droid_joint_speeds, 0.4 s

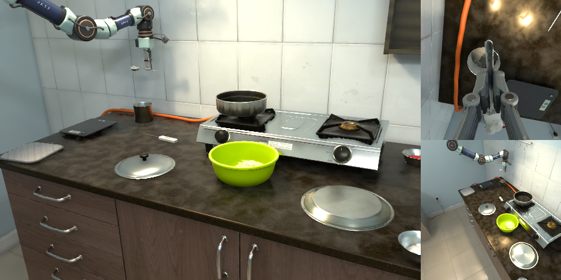R joints 0 49 55 0 -104 -124, 597 -4 271, 0 0 -100, -84 -55 0, 6. Torso joints 466. Base. Camera -454 -1442 552, 66 66 -35, 70 -72 -4

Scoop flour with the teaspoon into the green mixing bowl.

[-0.01, 0.01, -0.02, 0.00, 0.01, 0.01, 1.00, 0.000, -0.099, -0.156, 0.000]
